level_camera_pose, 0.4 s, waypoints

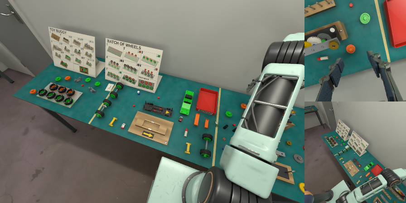R 599 585 482, -1 100 0, -92 -1 39, 63. Base. Camera 767, 0 82 57, 100 0 0
R650646371499600500408499539063 B500500500

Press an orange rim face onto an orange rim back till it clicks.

R655674371500600501408499539063
